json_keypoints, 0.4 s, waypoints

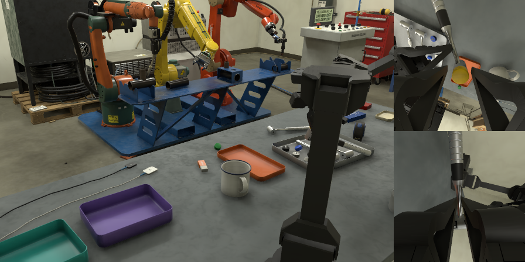R 235 68 173, -41 85 -33, -37 17 91, 7. L 247 101 208, 34 -23 -91, -3 97 -25, 37. Camera -165 997 582, 64 -66 -39, -72 -70 1
{"right": {"points": [284.6, -34.2, 212.8, 240.2, 65.5, 161.1, 230.1, 70.2, 185.9]}, "left": {"points": [206.3, 127.8, 317.6, 245.9, 128.1, 200.8, 247.7, 73.3, 215.0]}}

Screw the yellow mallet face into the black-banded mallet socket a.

{"right": {"points": [284.5, -34.2, 212.5, 238.7, 66.2, 164.3, 231.3, 69.6, 182.6]}, "left": {"points": [206.5, 130.7, 317.0, 228.1, 116.5, 196.5, 270.2, 87.8, 220.6]}}
